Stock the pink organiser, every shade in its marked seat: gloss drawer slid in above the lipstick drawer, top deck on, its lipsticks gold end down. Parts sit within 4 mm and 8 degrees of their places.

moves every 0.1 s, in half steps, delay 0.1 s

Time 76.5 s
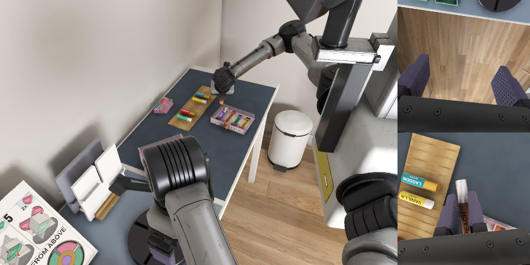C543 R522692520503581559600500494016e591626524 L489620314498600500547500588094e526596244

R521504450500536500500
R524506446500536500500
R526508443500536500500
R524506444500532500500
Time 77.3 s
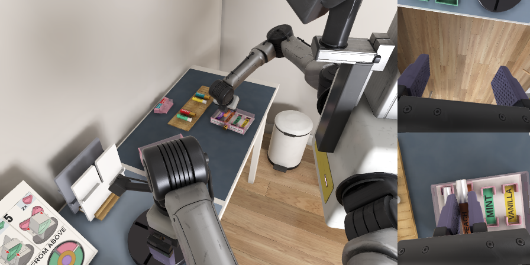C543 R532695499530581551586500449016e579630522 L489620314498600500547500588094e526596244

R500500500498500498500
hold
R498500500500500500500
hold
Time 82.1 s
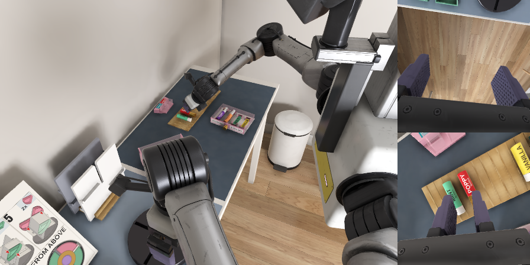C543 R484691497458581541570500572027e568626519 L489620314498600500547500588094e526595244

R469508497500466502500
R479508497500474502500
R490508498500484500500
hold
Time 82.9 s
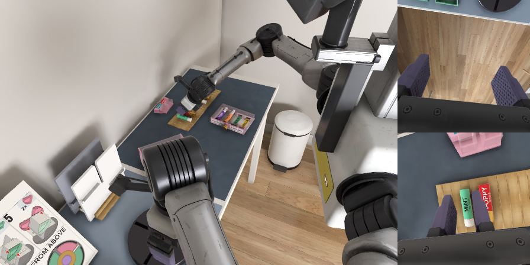C543 R477694496448581528547500588027e568627519 L489620314498600500547500588094e526595244

R500520500
R500532500
R502536500
R502530500
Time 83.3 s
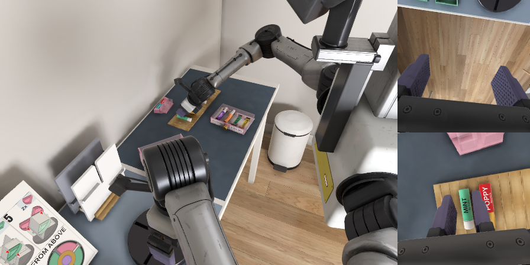C543 R477698496448581528547500588027e567628519 L489620314498600500547500588094e526595244

R500518500
R500510500
hold
hold
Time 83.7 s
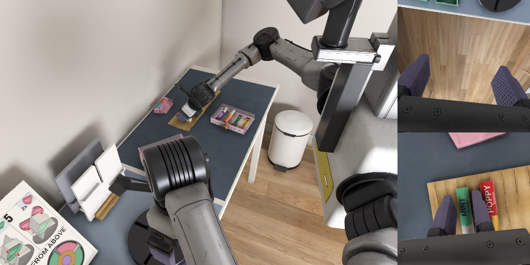C543 R477703496448581528547500588027e566630518 L489620314498600500547500588094e526595244

R500498500500500500486
hold
R498500500
hold
hold
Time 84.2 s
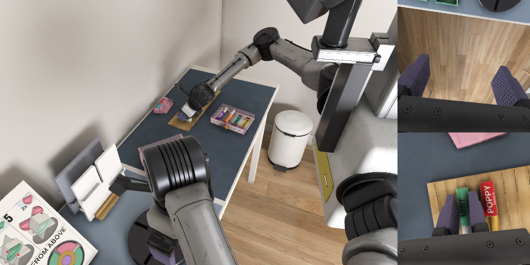C543 R477703496448581528547500588017e566630518 L489620314498600500547500588094e526595244

hold
R502500500500500500494
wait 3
R500492500
R502482500e505486503
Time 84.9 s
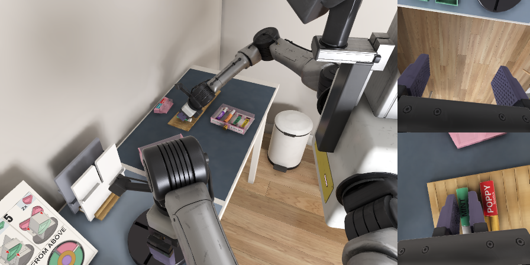C543 R477703496448581528547500588017e566630518 L489620314498600500547500588094e526595244

R508468501500508500500e507478505
R516460502500516500500e509482505
R525464502500524500500e511490504
R533474501500530500500
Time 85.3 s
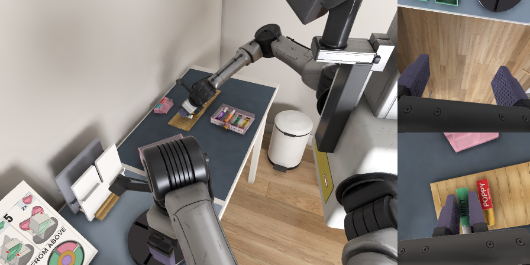C543 R479696496450581531552500585017e568627519 L489620314498600500547500588094e526596244

R538486500500534500500
R541494502500536500500
R541498502500538498500
R538500500500538498500
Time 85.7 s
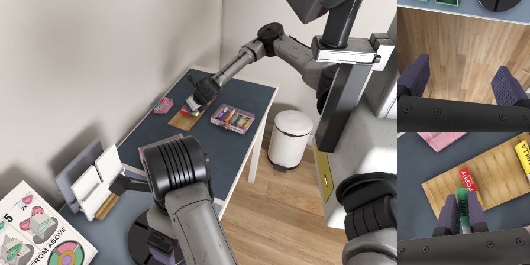C543 R487692496459581542572500570017e570627520 L489620314498600500547500588094e526596244

R538500500500536500500
R540498500500536500500
R542498500500536500500
R540500500500536500500
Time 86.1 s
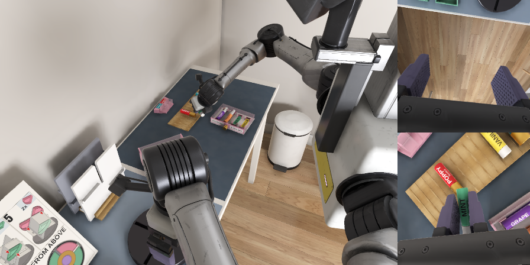C543 R496692496472581552588500547017e570628520 L489620314498600500547500588094e526596244

R540500500500536500500
R542500500500536498500
R544500499500536498500
R546500497500536500500
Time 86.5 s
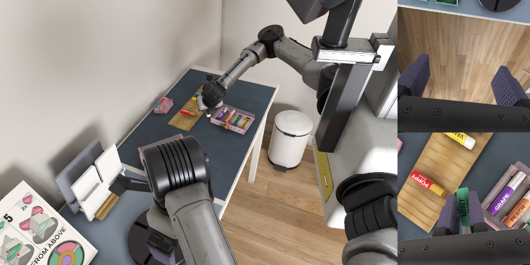C543 R505692496487581557598500521017e570629520 L489620314498600500547500588094e526596244

R548502497502536500500e504500501
R548502499502538498500e504500501
R550502498500538500500e513502504
R552502496500536500500e517504505
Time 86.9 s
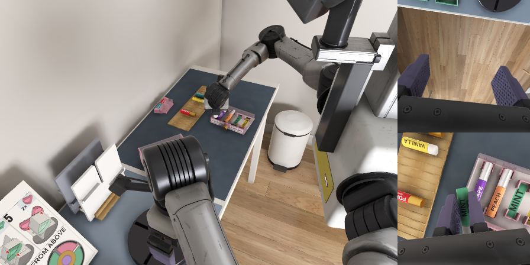C543 R516692496504581559600500493017e571629520 L489620314498600501547500588094e526595244

R558504495500536500500e519502505
R560506495500536498500
R562506497500534498500
R562508497500532500500
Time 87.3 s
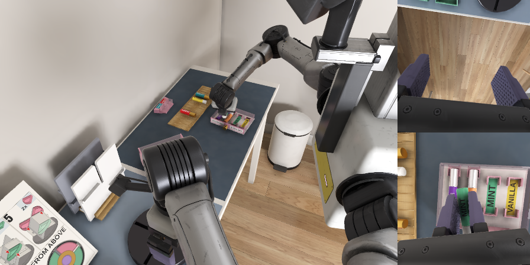C543 R528693495520581556594500466017e576630521 L489620314498600500547500588094e526596244

R550506496500524500500
R534504497500516500500
R516502498500508500500
hold
